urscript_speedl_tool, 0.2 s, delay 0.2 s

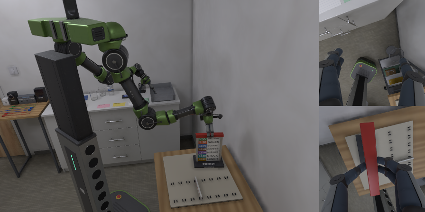R 259 831 1141, 10 99 -14, -5 -13 -99, 19, tips 0 -19 144, 12 17 146, -12 17 146. L -160 846 1842, 5 100 5, 95 -3 -30, 126, tips 0 75 145, 12 -74 147, -12 -74 147. Base. Camera 1870, -3 47 88, 100 6 0

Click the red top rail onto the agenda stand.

speedl(in_tool([-0.001, -0.001, 0.003, 0.00, 0.00, 0.00]), a=5) # right
rq_move(247) # right
set_thumb([0.000, 0.000, 0.000]) # right
set_index([0.000, 0.000, 0.000]) # right
set_middle([0.000, 0.000, 0.000]) # right
speedl(in_tool([0.000, 0.000, 0.000, 0.00, 0.00, 0.00]), a=5) # left
rq_move(0) # left
set_thumb([0.000, 0.000, 0.000]) # left
set_index([0.000, 0.000, 0.000]) # left
set_middle([0.000, 0.000, 0.000]) # left
set_base([0.000, 0.000, 0.00])
